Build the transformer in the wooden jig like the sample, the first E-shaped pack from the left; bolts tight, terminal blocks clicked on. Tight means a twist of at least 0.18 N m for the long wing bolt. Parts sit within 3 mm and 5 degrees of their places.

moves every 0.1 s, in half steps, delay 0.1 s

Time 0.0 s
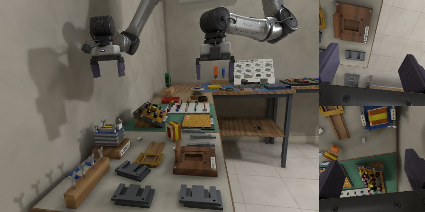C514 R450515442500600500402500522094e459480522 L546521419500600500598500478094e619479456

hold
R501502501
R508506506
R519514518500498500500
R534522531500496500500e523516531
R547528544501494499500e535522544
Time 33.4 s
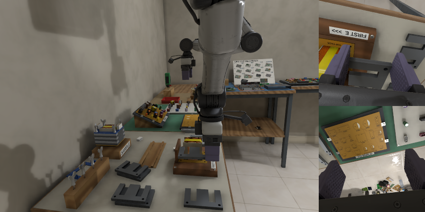C514 R538533532500600500531500595094e618489514 L535576387501600500479500402064e523469330

L500550506
L499528499
hold
hold
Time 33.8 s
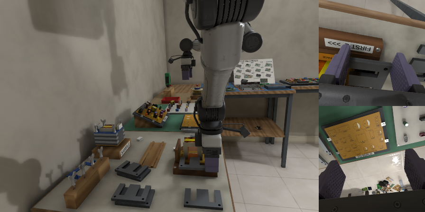C514 R538533532500600500531500595094e618489514 L535585388501600500479500402064e526476336

hold
L496504504
L490510510501502501500
L491510514
L495504513
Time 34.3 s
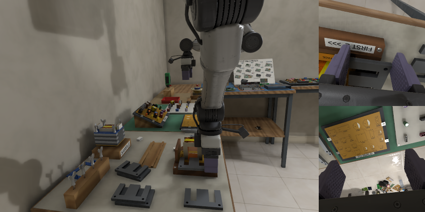C514 R538533532500600500531500595094e618489514 L534586389501600500479500402064e526477337

L502500514
L504498519
L505498528
L507498537
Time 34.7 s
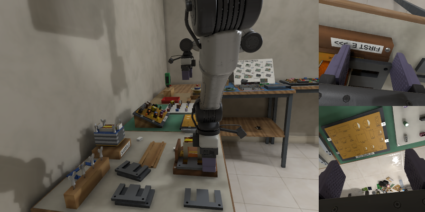C514 R538533532500600500531500595094e618489514 L534587392500600501478501402064e526479338

L508498541
L509500536
L506500527e501516516
L504500519
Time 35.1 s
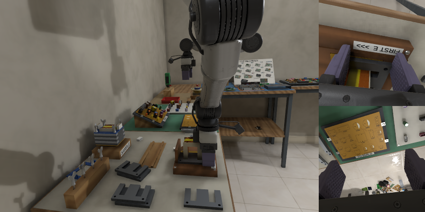C514 R538533532500600500531500595094e618489514 L535587399501600500478501402064e528483342

L501500513
hold
hold
L500500500
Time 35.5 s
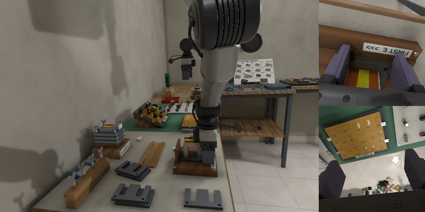C514 R538533532500600500531500595094e618490514 L536587402500600500478501402064e528484343

hold
hold
hold
L500502500
hold
hold
L500504500500500500510
L500504500500500500506
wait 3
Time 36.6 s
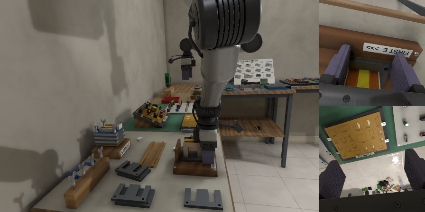C514 R538533532500600500531500595094e618489514 L536587402500600500478500402064e528484343

hold
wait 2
L510488499
L520474498499500499482
L530466505499498499500
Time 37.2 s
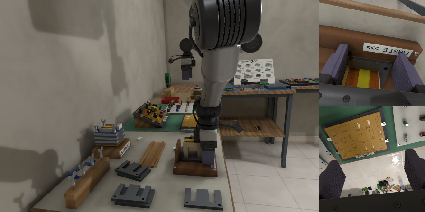C514 R538533532500600500531500595094e618490514 L536586402500600500478500402070e529484343

L529470519500494500500
L525478545501492499500
L520486566500488500500
L515490584500486500500
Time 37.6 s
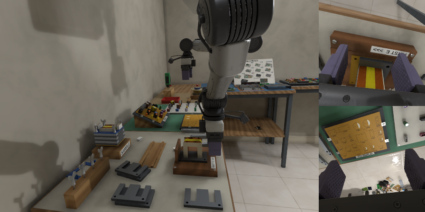C514 R538533532500600500531500595094e618490514 L542580406501600500482500402070e533483343

L518490593500484500500e532540555
L516490594500484500500e530540559
L515490590500484500500e532536561
L513490573500486500500e529526552
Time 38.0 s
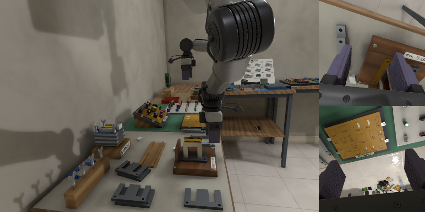C514 R538533532500600500531500595094e618490514 L545578424500600500492500400056e539491354

L509494551500490500500e520518539
L505498526
hold
hold
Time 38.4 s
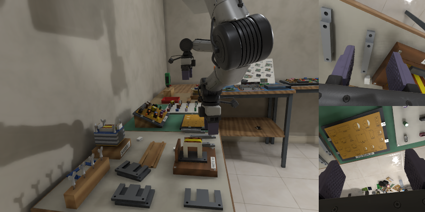C514 R538533532500600500531500595094e618489514 L547577436501600500500500400052e544495362

hold
hold
L499524501500500500473
L500546503500498500500
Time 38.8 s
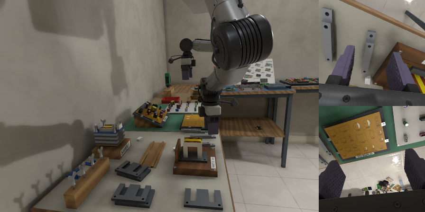C514 R538533532500600500531500595094e618489514 L547577436501600500500500400052e544495362

L498554504
L499546501
L499540501
L500532500
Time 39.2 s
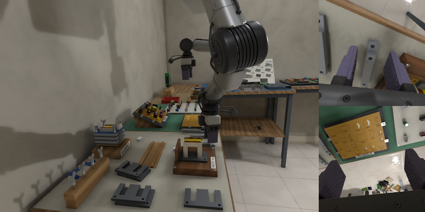C514 R538533532500600500531500595094e618489514 L547587436501600500500500400039e544498367

hold
L500504500
L500500500
L500500500500500500475
L500500500
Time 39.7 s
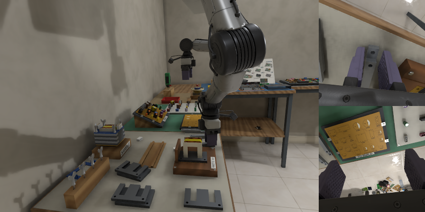C514 R538533532500600500531500595094e618489514 L547590436501600500500500400025e544499369

hold
hold
hold
hold
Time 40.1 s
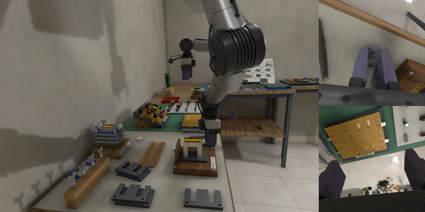C514 R538533532500600500531500595094e618489514 L547591436501600500500500400016e544499369

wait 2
L497482491500502500500
L494462476500506500500e486484461
L486444453500512500500e474472437
L481436436501518499500e466462422
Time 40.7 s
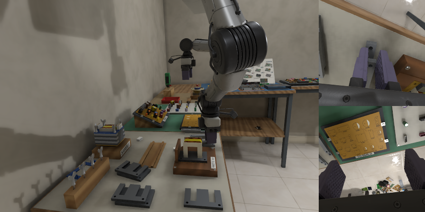C514 R538533533500600500531500595094e618489514 L547587435501600500499500400015e543497365

L480432426500520497500e462454418
L480442426499520499500e460452425
L483480434499518499500
L485522449499516499500
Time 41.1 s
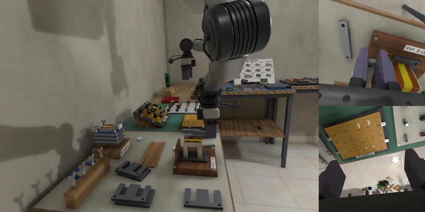C514 R538533532500600500531500595094e618490514 L543574420502600500486500401015e535488349

L491548470
L498550489
L500534500
hold
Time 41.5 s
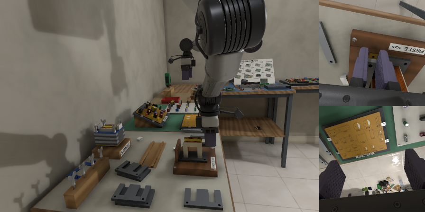C514 R538533532500600500531500595094e618490514 L541580413503600499479500402015e532487347

hold
hold
hold
hold
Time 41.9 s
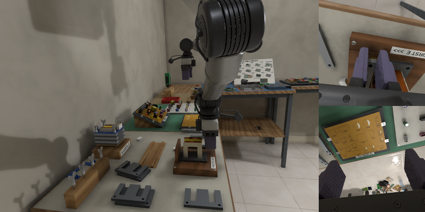C514 R538533532500600500531500595094e618490514 L541583413503600499479500402015e532488348

hold
L500498500
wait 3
L494508497501502504500
L489516497504504507500
L486518497505504509500
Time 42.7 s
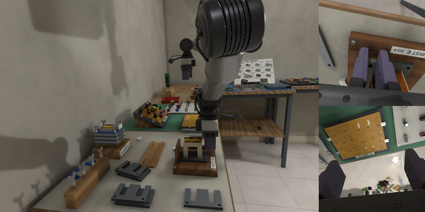C514 R538533532500600500531500595094e618490514 L540583413501600500478500403015e532488348

L486514497503502509500
L489508494
L490506495500500503510
L490506495501500501507
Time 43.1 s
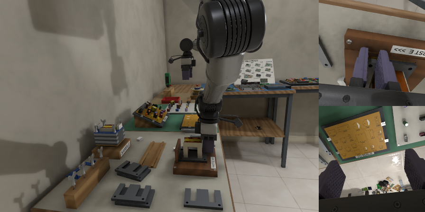C514 R539533532500600500531500595094e618489514 L538585413497600501476501403015e533488348

hold
hold
hold
hold
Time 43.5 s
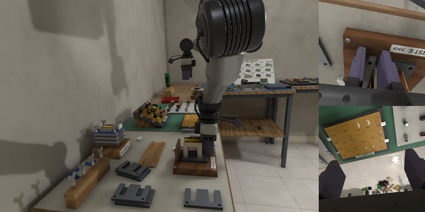C514 R538533532500600500531500595094e618489514 L538585412497600502476501403022e532488348

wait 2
L499500499499498496500
L503494497497496494540
L502494490497496494540
L501494483499498496540
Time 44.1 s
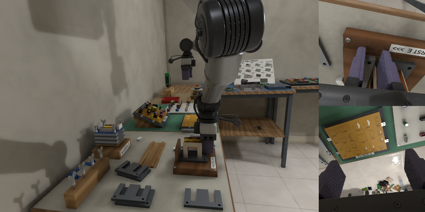C514 R538533532500600500531500595094e618490514 L538585412499600501478500402022e532488348

L498498480499500499540
L496498481500500500540
L496500481500500500540
L495500480500500500540
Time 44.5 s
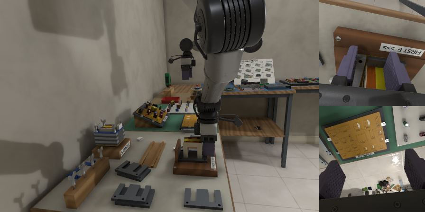C514 R538533532500600500531500595094e618490514 L538584409500600500478500402044e531486346

L495502480500500500540e488492490
L498504483
L496510490
L499514496
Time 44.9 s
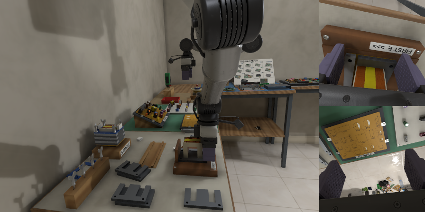C514 R538533532500600500531500595094e618490514 L537585404500600500479500402084e529484344

L499512501
hold
L500500500
L501500499500500500483
hold
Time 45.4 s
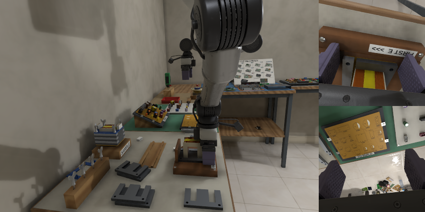C514 R538533532500600500531500595094e618490514 L537587404500600500479500402093e529485344

L500500500
hold
hold
hold
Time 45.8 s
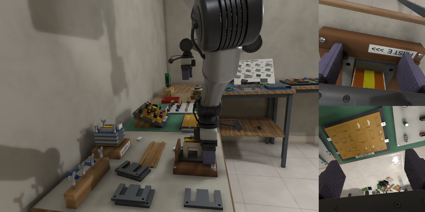C514 R538533532500600500531500595094e618490514 L537587404500600500479500402081e530485344

hold
hold
L500500500500500500505
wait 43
L500500500500500500510
L500500500500500500507
hold
hold
hold
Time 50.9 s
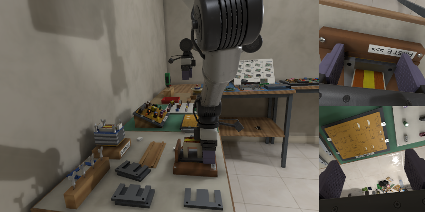C514 R538533532500600500531500595094e618490514 L537587404500600500479500402084e529485344

hold
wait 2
L511482498
L523466492500504500491
L521466481500524500500
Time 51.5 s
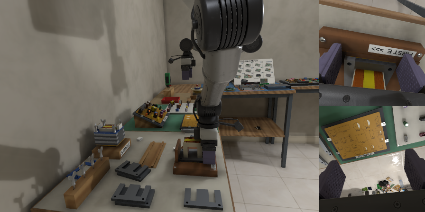C514 R538533532500600500531500595094e618490514 L537586404500600500479500402087e530485344

L507476475500546500500
L483488470501564501500
L474496467500576500500e437484485
L469500463500582500500e431484488
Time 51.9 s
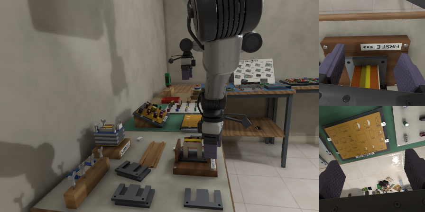C514 R538533532500600500531500595094e618490514 L539580399500600500452500412078e526480339

L466500463500584500500e435482489
L469498463500584500500e442480491
L469498463500584500500
L469500463500584500500
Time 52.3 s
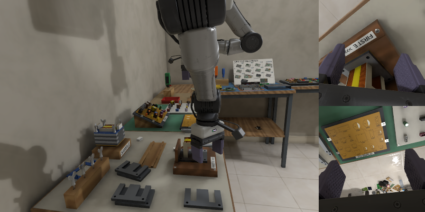C514 R538533532500600500531500595094e618490514 L533580392500600500411500454078e512477337

L467500462500584500500
L469500463500582500500
L469500463500582500500
L469500463500584500500
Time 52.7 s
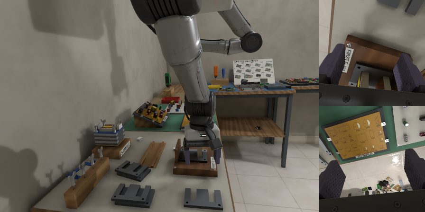C514 R538533532500600500531500595094e618490514 L527580385500600500400500505078e503472335

L467498462500584500500e455478501
L467498462500584500500
L467500465500584500500
L470500462500584500500
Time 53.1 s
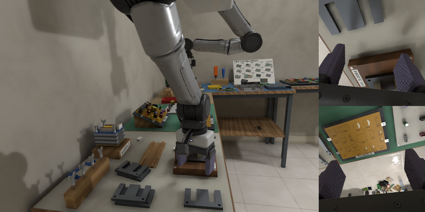C514 R538533532500600500531500595094e618489514 L520580377500600501420500560078e494467335

L469500463500584500500
L469500463500584500500
L467500465500582500500
L472498466500574500500
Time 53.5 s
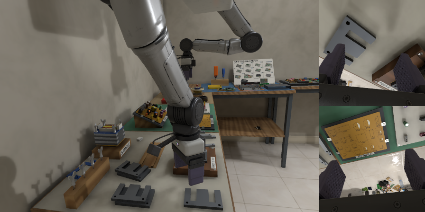C514 R538533532500600500531500595094e618489514 L513580369500600501475500597078e487463335

L477498472500562500500e471488507
L488500484500538500500
hold
hold
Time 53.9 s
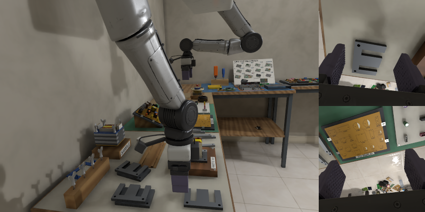C514 R538533532500600500531500595094e618490514 L508579363500600500518499598078e482461336

hold
L501524501500498500495
L504546502
L506556503500500500500
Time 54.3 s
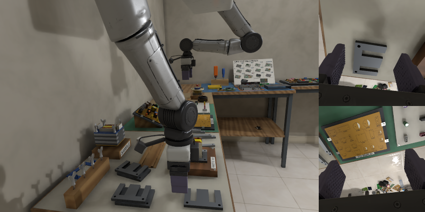C514 R538533532500600500531500595094e618490514 L508581363500600500519499598078e482462337

L503548500
L500538500
L500530500
L500518500
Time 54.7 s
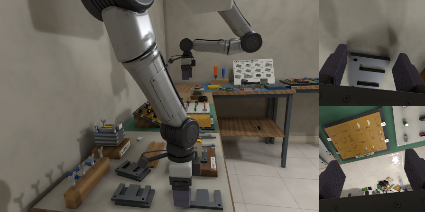C514 R538533532500600500531500595094e618490514 L509590363501600500519499598073e484470342

hold
hold
L500500500500500500460
L500500500500500500460
L500500500500500500460
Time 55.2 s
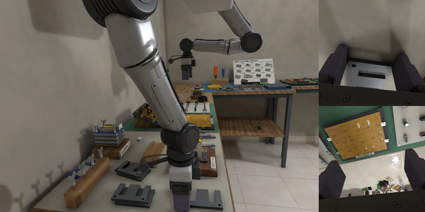C514 R538533532500600500531500595094e618490514 L509594363500600500519499598073e485472343

hold
L500500500500500500460
L500500500500500500490
L500500500500500500490
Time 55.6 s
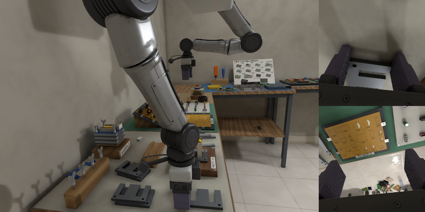C514 R538533532500600500531500595094e618490514 L509594363500600500519500598064e485472343

L500500500500500500490
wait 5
L504478504500492500500
L508454512500482500500
L513430520499464499500
L519414532499446499500
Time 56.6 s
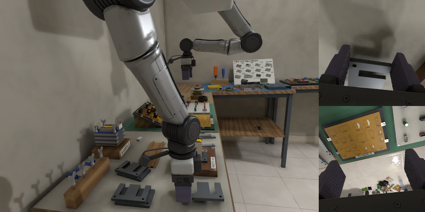C514 R538533532500600500531500595094e618490514 L510589365500600500513500599064e485469341

L524406540500434500500
L527408543500432500500
L527420546501428499500
L528438548501424499500e515486486
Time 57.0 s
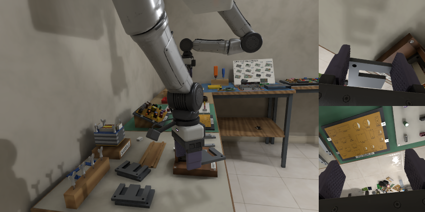C514 R538533532500600500531500595094e618490514 L514571372500600500470500596064e488459332

L531464548500422500500
L531486551500422500500
L531498551501422499500
L531500551501422499500
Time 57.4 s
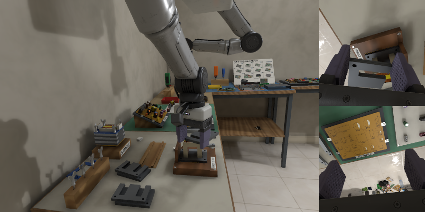C514 R538533532500600500531500595094e618489514 L520563382500600500425500566064e491459331

L529498549501422499500
L529498549501422499500
L529498549501422499500
L529500549501422499500e535538517
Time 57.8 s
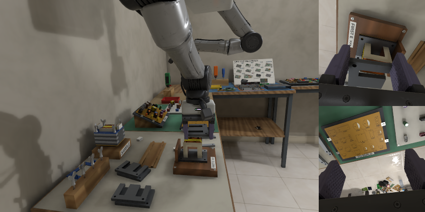C514 R538533532500600500531500595094e618489514 L526563392500600500401500516064e498467333

L529498549500424500500e536538518
L528498551500424500500e542538519
L529498549501422499500e550536519
L529500549503422500500e553534519
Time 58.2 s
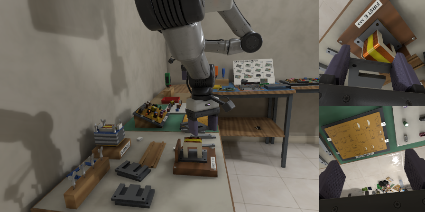C514 R538533532500600500531500595094e618490514 L533563404500600500411500455064e506475337

L529498549501422501500e557532520
L529502549500422500500e561532525
L528516548500422500500e565534529
L527534543501428501500e564536536
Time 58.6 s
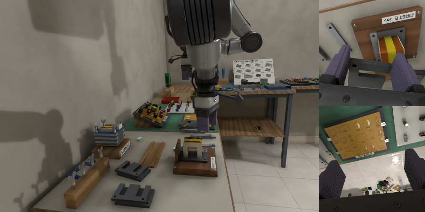C514 R538533532500600500531500595094e618489514 L538563413500600500443500418064e517482341

L519562532501450501500
L511580517501474501500
L503578506501490501500
L501558501
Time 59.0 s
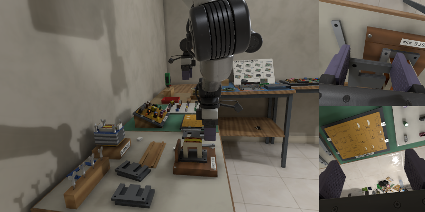C514 R538533532500600500531500595094e618490514 L542575420500600500477500403064e528489349

L499532499
hold
hold
hold
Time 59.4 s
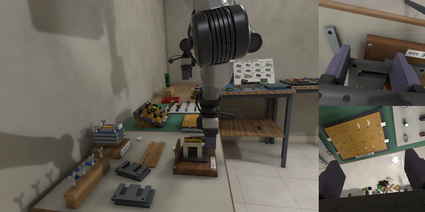C514 R538533532500600500531500595094e618490514 L542583420500600501478501402064e529492352

L493504498499498501500
L487512495
L485510492
L490504490
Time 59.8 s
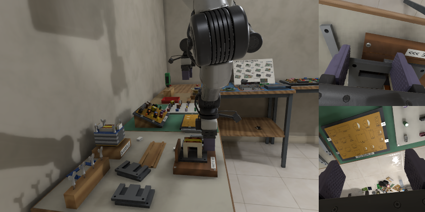C514 R538533532500600500531500595094e618490514 L540585419500600500479500402064e528492353

L493500487
L495500483
L493498471e486486483
L490498460
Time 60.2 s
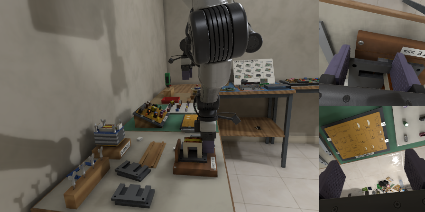C514 R538533532500600500531500595094e618490514 L539585416500600500479500402064e527491351

L489498459
L491500464
L494500473
L495500480
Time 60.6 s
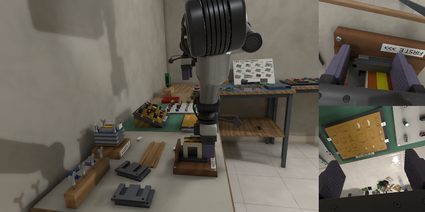C514 R538533532500600500531500595094e618489514 L537585408500600500479500402064e525487347

L498498489
L499498496
hold
hold
L500500500500500500510
